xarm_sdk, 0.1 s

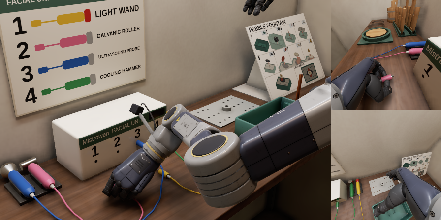R 555 -73 386, 19 37 -91, 74 -66 -12, 96, tips 15 -12 123, 21 106 124, 4 106 125, -13 107 122, -28 104 102. L 560 426 11, 50 14 -86, 26 -96 0, 2, tips 19 -33 107, 18 -56 110, 6 -44 65, -10 -41 58, -21 -41 52. Base. Camera -75 836 572, 67 -61 -42, -68 -74 0
right.set_servo_cartesian([555.0, -72.6, 385.5, -172.6, -23.7, 45.3])
right.set_gripper_position(850)
right.move_thumb(14.9, -12.0, 123.1)
right.move_index(21.1, 105.6, 124.2)
right.move_middle(3.9, 106.3, 125.3)
right.move_ring(-12.6, 106.7, 121.6)
right.move_little(-28.2, 104.4, 102.2)
left.set_servo_cartesian([559.7, 425.6, 10.8, 180.0, -31.1, 15.3])
left.set_gripper_position(19)
left.move_thumb(18.9, -32.6, 106.7)
left.move_index(18.4, -55.9, 109.7)
left.move_middle(6.0, -43.7, 64.6)
left.move_ring(-9.5, -41.3, 57.5)
left.move_little(-21.3, -40.5, 52.1)
base.move(0.0, 0.0, 0.0)

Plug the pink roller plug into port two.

right.set_servo_cartesian([554.6, -72.6, 385.7, -172.6, -23.7, 45.3])
left.set_servo_cartesian([562.1, 418.9, 42.7, 180.0, -30.7, 14.3])
left.set_gripper_position(0)
left.move_thumb(17.9, -35.5, 103.7)
left.move_index(20.9, -45.9, 103.8)
left.move_middle(6.0, -44.2, 63.5)
left.move_ring(-10.1, -41.8, 56.4)
left.move_little(-21.0, -40.6, 52.0)
base.move(0.1, 0.1, 0.0)
